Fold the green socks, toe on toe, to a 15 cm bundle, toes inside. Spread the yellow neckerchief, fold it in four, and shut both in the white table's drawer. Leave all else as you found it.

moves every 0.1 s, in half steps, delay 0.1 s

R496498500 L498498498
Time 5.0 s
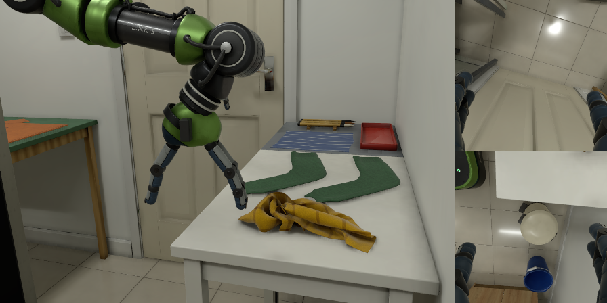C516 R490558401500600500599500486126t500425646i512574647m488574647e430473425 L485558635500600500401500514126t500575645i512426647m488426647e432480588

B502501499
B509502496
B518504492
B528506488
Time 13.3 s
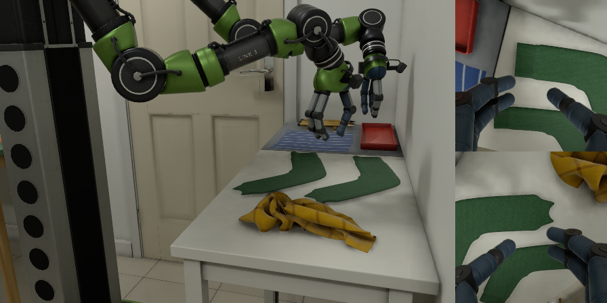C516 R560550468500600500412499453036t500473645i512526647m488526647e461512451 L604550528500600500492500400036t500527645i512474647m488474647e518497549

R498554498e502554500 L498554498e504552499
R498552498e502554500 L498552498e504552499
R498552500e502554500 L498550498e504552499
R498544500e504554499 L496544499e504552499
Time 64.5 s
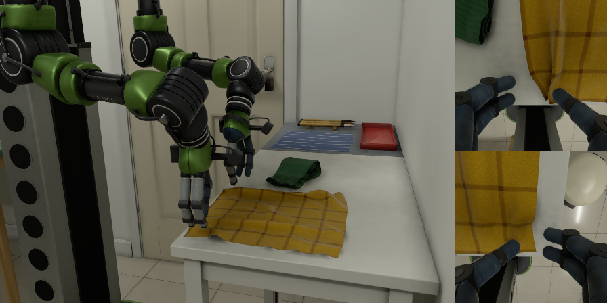C516 R491575422502600497485497401029t500477644i512524646m488521645e413502448 L510575481503600500453501412041t500532646i512474646m488474647e453502551

R578480469477372488500 L583478474506622489500
R578480469475372484500 L581478476506622489500
R574478470474370483500 L579478477506622487500
R570480472475376484500 L573478478506616489500
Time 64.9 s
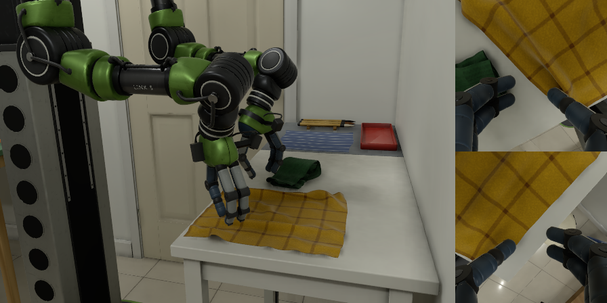C516 R504571416515598489552483417035t500473645i512526647m488525646e426502442 L524571477510600499409509461036t500528646i512474646m488474647e468500538

R550484482482410491500 L552484484504584491500
R527492491489450496500 L527490491503546495500
hold
L500498500
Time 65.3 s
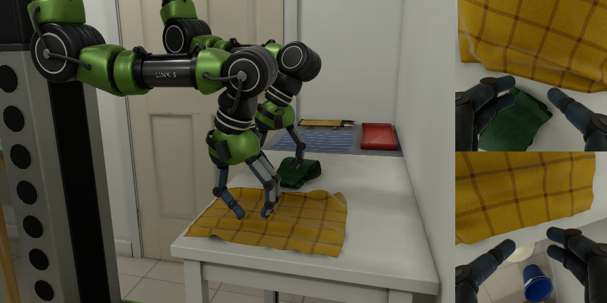C516 R513569412527596491587472460035t500473645i512526647m488525647e433501440 L534569473514599495402514512036t500528646i512474646m488474647e478496529

L498498502500502500500
R498498502
hold
hold
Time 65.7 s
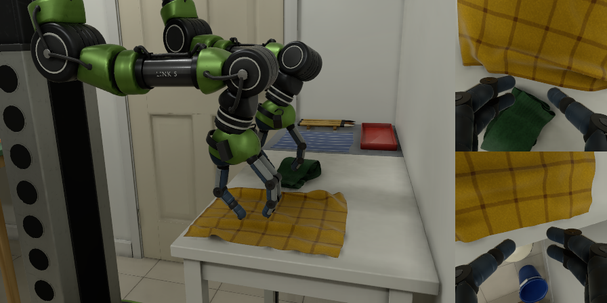C516 R514569412528596490588471462035t500473645i512526647m488525647e433501440 L534569473514599495402514514036t500528646i512474646m488474647e479496529

hold
L456512506502500500500
L413526515504502497500
L384538520504504497500
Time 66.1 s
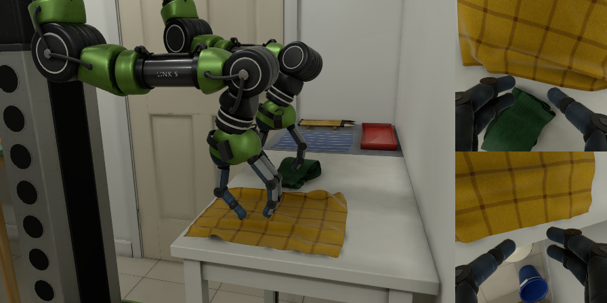C516 R514569412527596490588471462035t500473645i512526647m488525647e433501440 L534569473514599495402514514036t500528646i512474646m488474647e478496529

L386540520504506497500
L415548514
L447554508
L476546505
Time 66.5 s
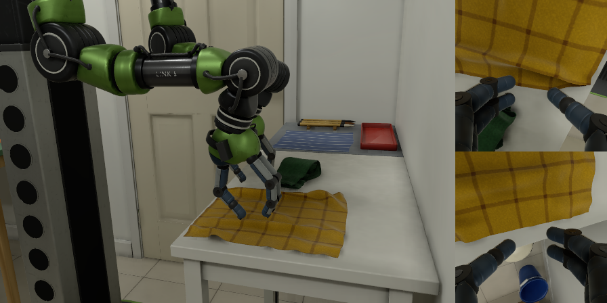C516 R513569412528596490588471462035t500473645i512526647m488525647e433501440 L516575476515599497403515517036t500528646i512474646m488474647e466500536

L491530506
L501512514
L505504526
L507504537
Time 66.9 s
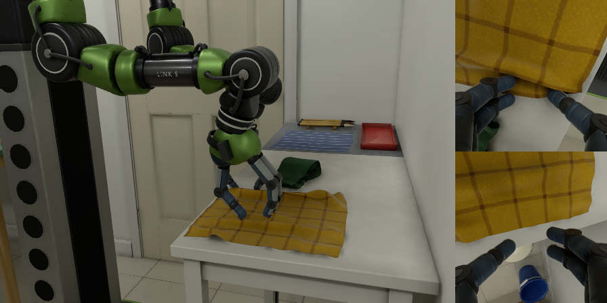C516 R514569412527596490588471462035t500473645i512526647m488525647e433501440 L513581477515599497403515518036t500527646i512474646m488474647e466500537

L510500541t500501500
L513482534
L518462519
L541452490498498500500
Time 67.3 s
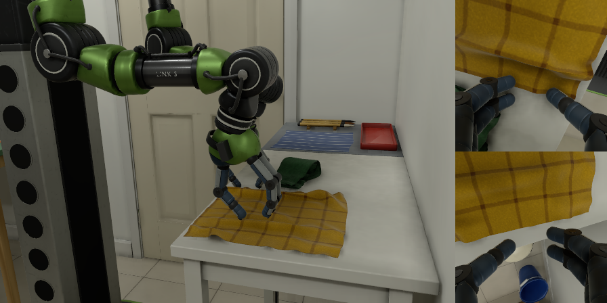C516 R514569412528596490588471462035t500473645i512526647m488525647e433501440 L515581482514599497403515518035t500527645i512474646m488474647e464501540

L569454464498496500500
L597460443496494501500
L604464437
L578474452498496500500
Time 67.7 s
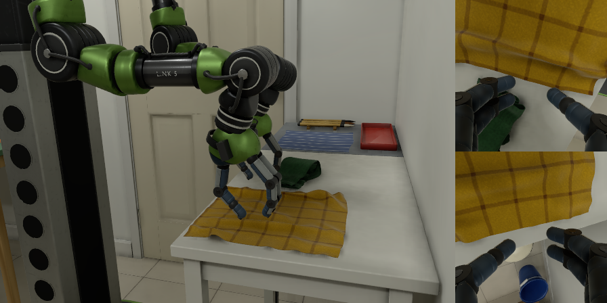C516 R514569412528596490588471462035t500473645i512526647m488525647e433501440 L524574479514599496402515516036t500527645i512474646m488474647e470499535

L542484474
hold
hold
hold
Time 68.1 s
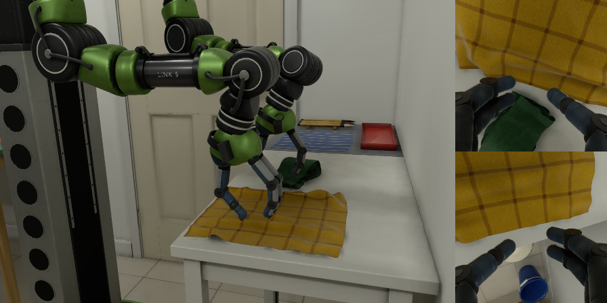C516 R514569412527596490588471462035t500473645i512526647m488525647e433501440 L534571472514599496402514514036t500527645i512474646m488474647e479496528

hold
R508516509501494506500 L506514497504516511500
R516532517503488514500 L509528494508528521500
R518548521504486522500 L511542494509532525500
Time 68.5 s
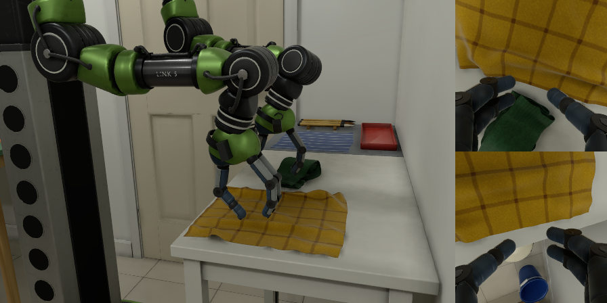C516 R514569413527596491588471462035t500473645i512526647m488525647e433501440 L534571472513599496402514516036t500527645i512474646m488474647e480495527

R516554517507488527500 L507546497508524519500
R510558510510492533500 L502548500
R505556505511494537500 L496546503503506504500
R501538504510498529500 L494534503
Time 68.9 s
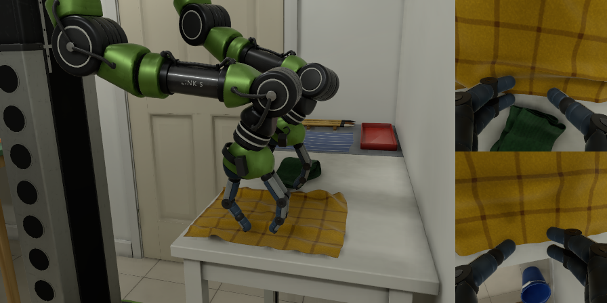C516 R517578415514599496593486468035t500473645i512526647m488525647e445498437 L536579471501600499405501530036t500527645i512474646m488474647e491488518

L496518503
hold
hold
hold
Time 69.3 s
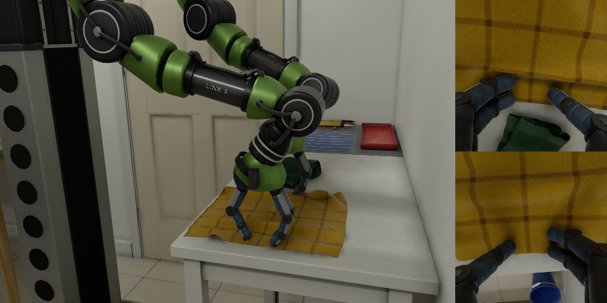C516 R517582416501600500595499468035t500474645i512526647m488526647e456493434 L536582471501600500405501532036t500527645i512474646m488474647e494485515

Rt500503500i500496500m500496500 Lt500496500i500504500m500504500
Rt500504500i500495500m500495500 Lm500505500
Li500504500
Rt500504500i500495500m500495500 Lt500496500i500504500m500505500
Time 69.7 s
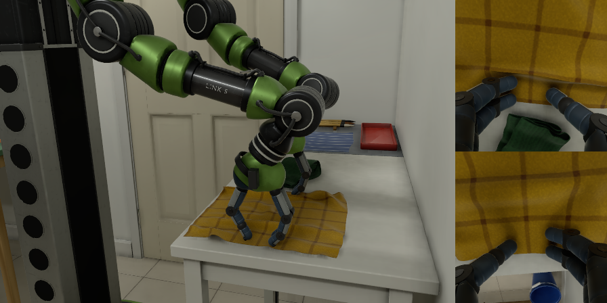C516 R517582416501600500595499468031t500476645i512524647m488523646e457493434 L535582471501600500405501532031t500525645i512477646m488477646e494485515

Rt500504500i500495500m500495500 Lt500496500i500504500m500505500
Rt500504500i500495500 Li500504500
Rt500505500i500495500m500495500 Lt500496500i500504500m500504500
Ri500495500m500495500 Li500504500m500504500
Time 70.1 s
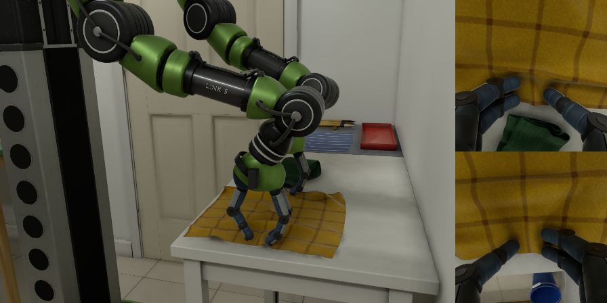C516 R517582416501600500595499468023t500479645i512519647m488518646e457493434 L535582471500600500405501532024t500522645i512480646m488481646e494485515

Rt500505500i500495500 Lt500496500i500504500m500504500
Rt500505500i500495500m500495500 Li500504500m500504500
Rt500505500i500495500m500495500 Lt500496500i500504500m500504500
Rt500505500i500495500 Li500504500m500504500
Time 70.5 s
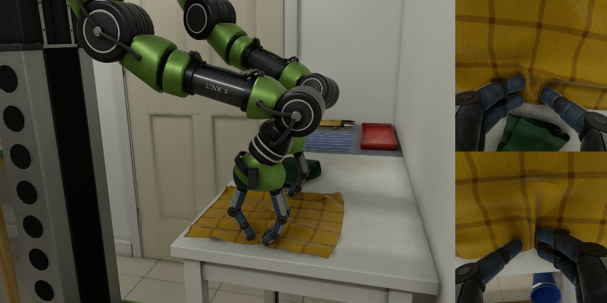C516 R516582416501600500595499468014t500482646i512514647m488513646e457493434 L535582471500600500405501532017t500519645i512484646m488485646e494485515

Rt500505500i500495500m500495500 Lt500497501i500504501m500504501
Rt500505500i500495500m500495500 Lt500497501i500504501m500504501
Rt500506500i500495500m500495500 Lt500497500i500505500m500504500
Rt500506500i500495500m500495500 Lt500495500i500506500m500505500
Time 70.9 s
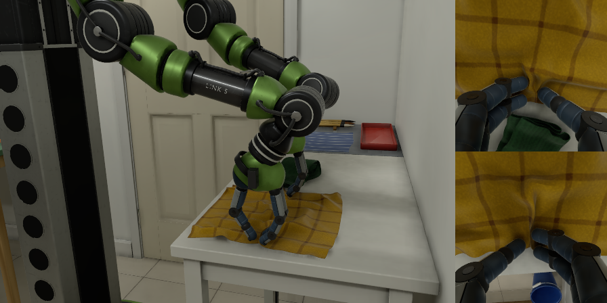C516 R516582416501600500595499468006t500485646i512508647m488508647e457493434 L536582471501600499405501532010t500516645i512488647m488489647e494485515

Rt500506500i500494500m500495500 Lt500495500i500506500m500506500
Rt500507500i500494500m500495500 Li500505500
Rt500507499m500495500 Lt500495500i500506500m500505500
Rt500506499i500495499 Lt500495500i500506500m500506500
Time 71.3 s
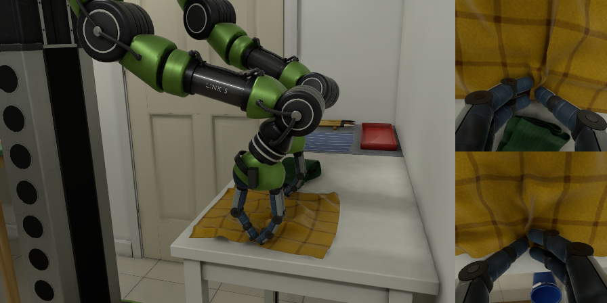C516 R516582416501600500595500468000t500488647i512505648m488504647e457493434 L536582471501600499405501532001t500512646i512494647m488494647e494485515

Rt500513494i500489495m500491496 Lt500499499i500502499m500501499
Rt500523488i500482491m500484491 Lt500490496i500509496m500509496
Rt500530483i500477487m500479488 Lt500480490i500516492m500516492
Lt500474486i500521489m500521489
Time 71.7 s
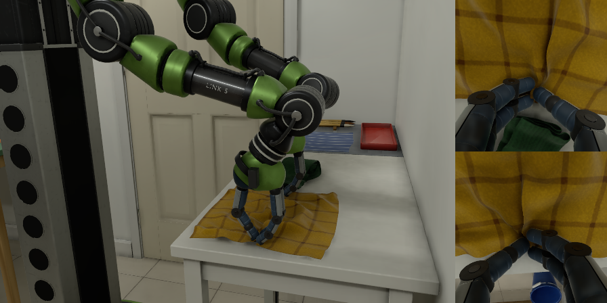C516 R517582416501600500595499468000t500490646i512503647m488503647e457493434 L536582471501600499405501532000t500510645i512496647m488497646e494485515

Rt500528484 Lm500519490
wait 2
R500482502495504485500 L502482500496496491500
R504458501490508471500 L506458497492490481500
R506432501488512459500 L507430497488488472500
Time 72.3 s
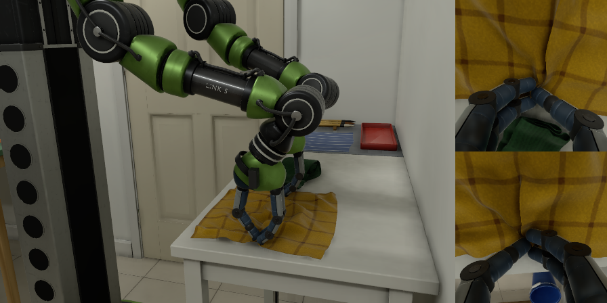C516 R517582416502600500595498468000t500491646i512502647m488502647e456493434 L536582471501600499405502531000t500508644i512497646m488500645e493486516

R514408499487512456500 L511406496487490466500
R522394496487508456500 L519392494487492462500m500516491
R531384492485504456500 L531384490486496460500
R539380489486502458500 L538382487486498460500
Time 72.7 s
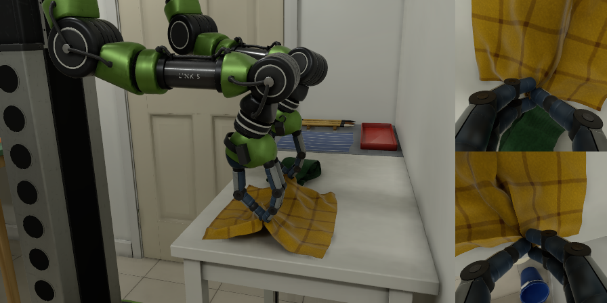C516 R520569415525597492589474463000t500491646i512502647m488502647e440499439 L538569470519598493405520525000t500508644i512497646m488501645e481495526

R540380486486500460500 L540380486486500460500
R535394489489500465500 L535394489487500462500
R508452498492500481500 L508450498490500471500
R479512508497500494500 L478514510495500483500
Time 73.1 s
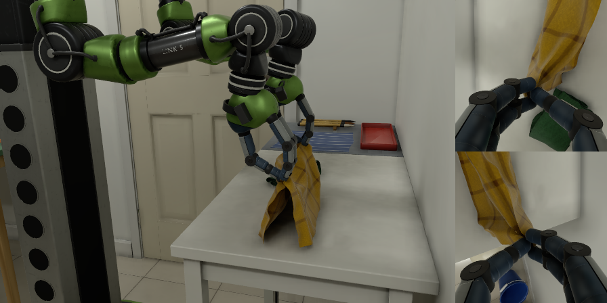C516 R527550413546588485581452466000t500491646i512502647m488502647e433501441 L545550468540591486412542522000t500507644i512497646m488501645e475497530

R445562519 L443562521498500490500t500478487
R422580527500500500500 L422580527499500494500
R408584532499500496500 L408584532
R402582533 L402584533497500496500
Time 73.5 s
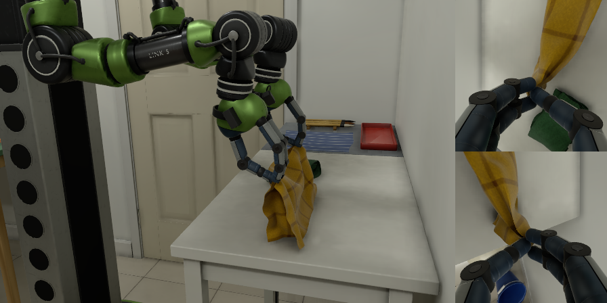C516 R521555415548586484580450466000t500491646i512502647m488502647e426502443 L540555470547587484416550521000t500507644i512497646m488501645e467500536

R400582533499500496500 L401582535497500496500
R404580533499500496500 L404580533497500496500
R410574531497500494500 L410574531497500494500
R416566528497500493500 L416566530497500494500
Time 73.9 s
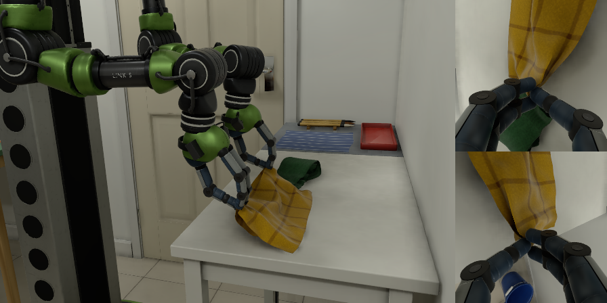C516 R505569420550585484578448466000t500491646i512502647m488502647e409502449 L524569475549585483417552520000t500507644i512497646m488501645e456502547

R422556527497500493500 L422558527497500493500
R431546523498500490500 L432546525496500491500
R452530517 L454530517
R475516509499500496500
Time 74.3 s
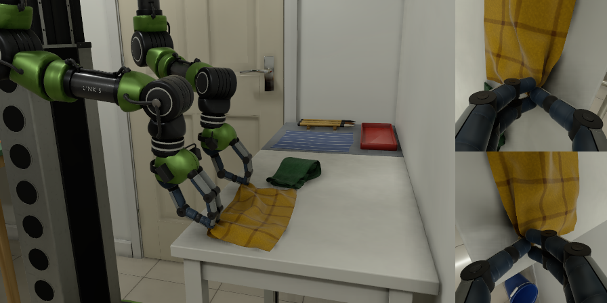C516 R492579424553583482576444467000t500491646i512502647m488502647e396500452 L511579479553583482419556519000t500507644i512497646m488501645e450502556

L493504503
L498502500
R500500500
hold
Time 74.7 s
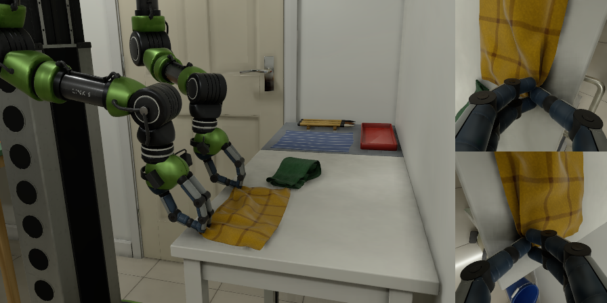C516 R489581425555582482575443467000t500491646i512502647m488502647e393499453 L508581480554582481420557519000t500507644i512497646m488501645e448502558

hold
hold
hold
hold
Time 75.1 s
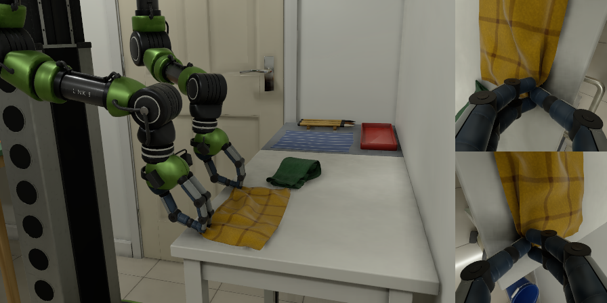C516 R489581425555582482575443467000t500491646i512502647m488502647e393499453 L508581480554582481420557519000t500507644i512497646m488501645e448502558

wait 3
Rt500525486i500481489m500482490 Lt500480488i500518490m500514492
Rt500513492i500493494m500494495 Lt500491494i500506495m500502497
Rt500496498i500510499m500511499 Lt500506500i500490499m500487501
Rt500487500i500518500m500516500 Lt500514501i500483500m500484501
Rt500484501i500519500m500519500 Lt500517503i500481501m500482502
Rt500488502i500514501m500513501 Lt500512502i500487501m500485501
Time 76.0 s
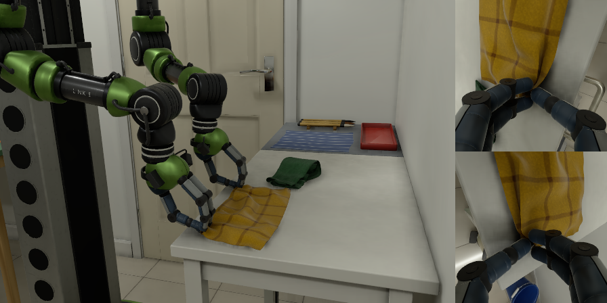C516 R489581425555582482575443467003t500489644i512509646m488509646e393499453 L508581480554582481420557519002t500511644i512491645m488493645e448502558

Rt500493501i500505500m500506500 Li500495501m500491501
Rt500494501 Lt500507501m500496500
R490498502t500493501 L489498508t500508502
R473486507 L469484520
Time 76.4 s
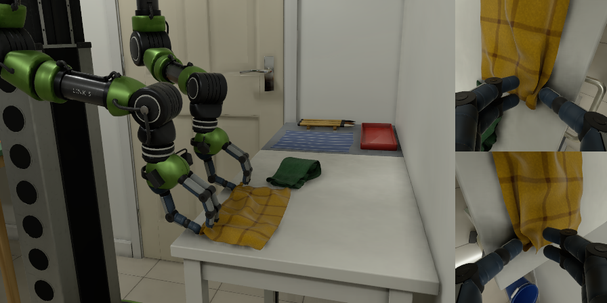C516 R490581425555582482575442467023t500482644i512521646m488521646e394499453 L508581480554582481420557519022t500518644i512478647m488479646e448502558

R466476513503510504500t500493502 L447476541502502498500t500508502
R482468524512532508500t500494501 L432474568500504490500t500507502
R514466532523556512500t500500501 L427482587501508482500t500501500
R540470541529574515500t500503499 L432498592500508478500t500497500
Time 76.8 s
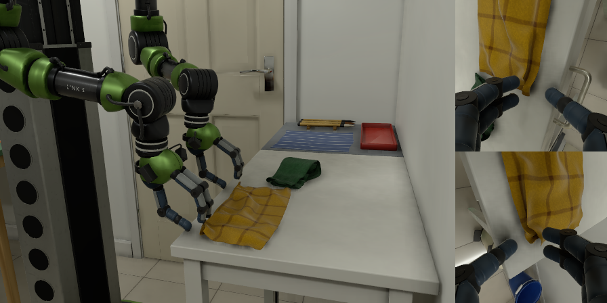C516 R486578427552583480574444462029t500475646i512521646m488521646e390498454 L502578485555581481421558520030t500526646i512479647m488479646e445501566

R555472542534582518500 L442520578499508476500t500496499
R561474543534584518500 L449550554496506478500
R563472541536584520500t500501500 L455576531494502479500
R562472539536586520500 L460596514492502479500
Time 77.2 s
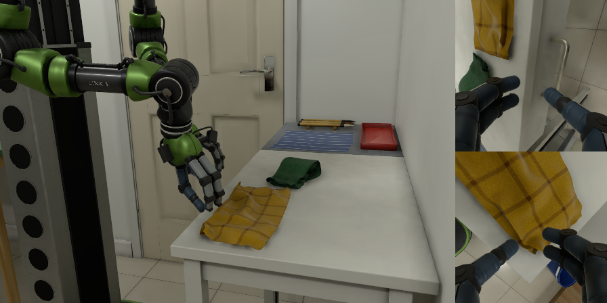C516 R493573433535591476553460425027t500477645i512521646m488521646e400501450 L491579498564573478430568523027t500523646i512479647m488479646e442496583

R560472539536586520500 L466592504494500481500
R558474538536586518500 L478564500
R559474540534586518500
R558472538534586518500
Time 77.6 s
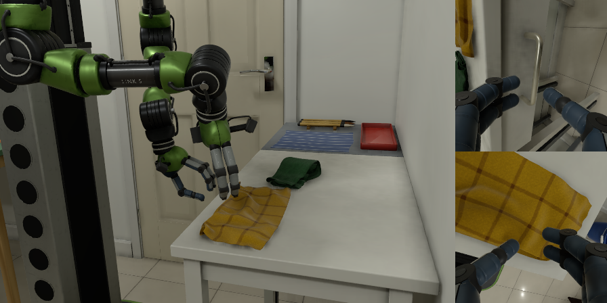C516 R503569440514598483513481403026t500478645i512521646m488521646e413502447 L486594500572565476438576520027t500523645i512479647m488479646e450497582

R551474535532576516500
R533482524522550510500
hold
hold
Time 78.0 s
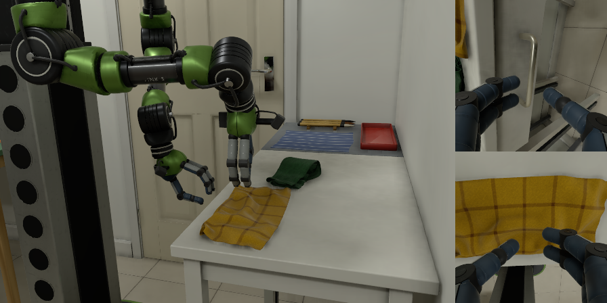C516 R511565446500600497471497404026t500478645i512521646m488521646e422502445 L486595500572565476439576520027t500523645i512479647m488479646e450497581

hold
hold
hold
hold
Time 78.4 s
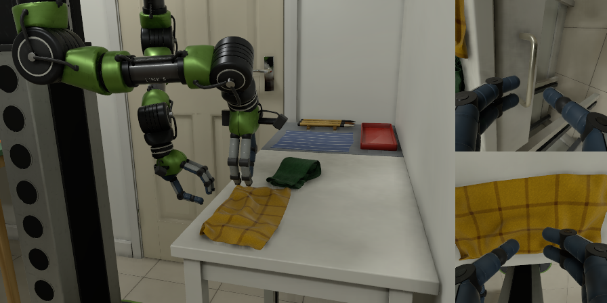C516 R512565446499600499468499405026t500478645i512521646m488521646e422502445 L486595500572565476438576520027t500523645i512479647m488479646e450497581

R498500498
hold
R498500498
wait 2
R502530498t500496500i500504500m500504500 L513512495
R506562497 L527524491
R506582497 L540532486
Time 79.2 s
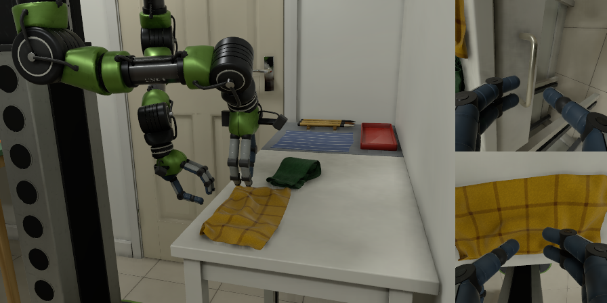C516 R512566446500600499469499405027t500477645i512522646m488522646e422502445 L486595500572565476438576520026t500523645i512479647m488479646e450497581

R506578497 L542534484
R504564497 L542536486
R500552500 L540534486
R500532500 L529524490
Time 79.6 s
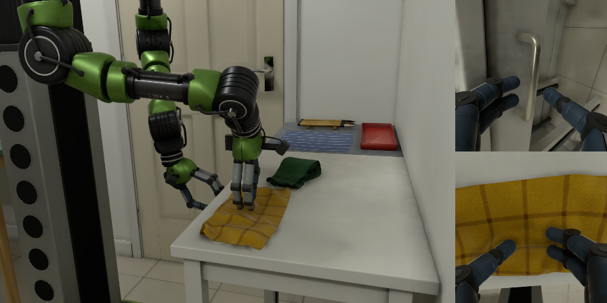C516 R513579446499600499469499405034t500474645i512525646m488525646e425502445 L493601497572565476438576520026t500523645i512479647m488479646e447499574

hold
hold
hold
Rt500503500i500496500m500497500 Lt500496500i500505500m500503500
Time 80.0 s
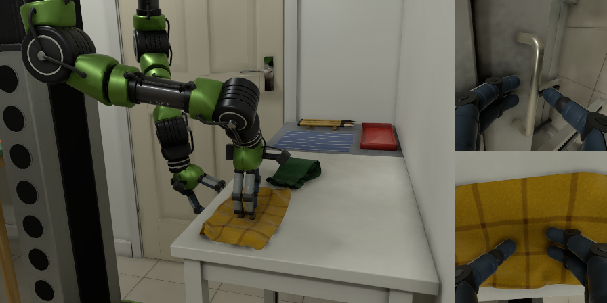C516 R513582446500600499469499405034t500474645i512525646m488525646e427502444 L497604496572565476438576520026t500523645i512479647m488479646e447500570

Rt500504500i500495500m500496500 Lt500495500i500506500m500504500
Lt500495500
Rt500504500i500495500m500496500 Lt500495500i500506499m500504500
Rt500504500i500495500m500496500 Lt500495500i500506499m500504500
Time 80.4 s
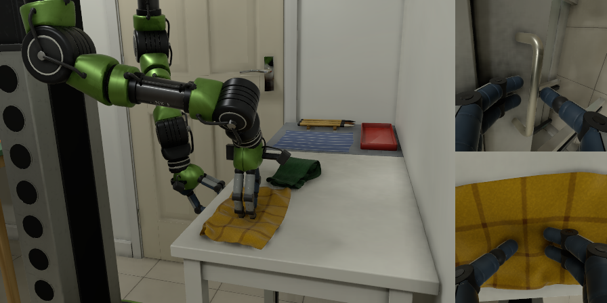C516 R513582446500600499469499405028t500477645i512522646m488522646e427502444 L497604496572565476438576520018t500518645i512483647m488482646e447500570

Ri500495500m500496500 Lt500495500i500506500m500504500
Rt500504500i500495500m500496500 Lt500495500i500505500m500504500
Ri500495500m500496500 Lt500495500i500504500m500504500
Rt500504500i500495500m500496500 Lt500500499i500505500m500504500
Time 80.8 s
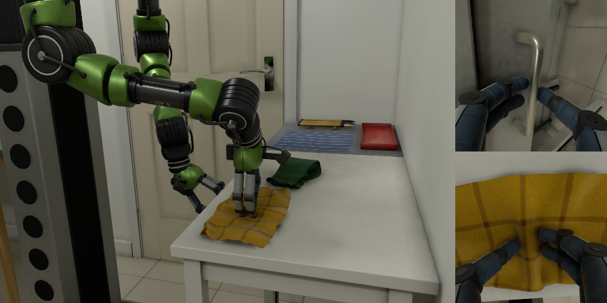C516 R514582446500600499469499405021t500480645i512517646m488518646e427502444 L497604496572565476438576520008t500513646i512490647m488486646e447500570

Ri500495500m500496500 Lt500501499i500505500m500504500
Rt500504500i500495500m500496500 Li500500499m500504501
Ri500495500m500496500 Li500499499m500504500
Rt500504500i500495500m500496500 Lm500505500
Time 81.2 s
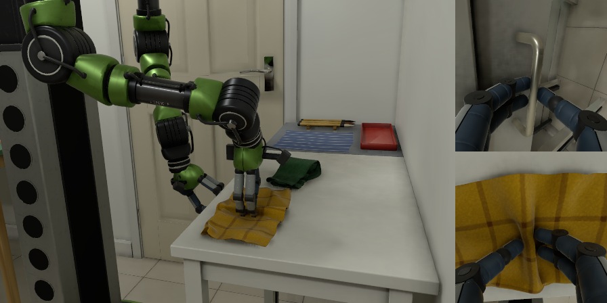C516 R514582446500600499469499405013t500483645i512512647m488514646e427502444 L497604496572565476438576520005t500514645i512492647m488490647e447500570

Ri500495500m500496500 Lt500496499i500505499m500503499
Rt500504500i500495500m500496500 Lt500487494i500512495m500510495
Ri500495500m500496500 Lt500479489i500519492m500516491
Rt500504500i500495500m500495500 Lt500477487i500519490m500518490
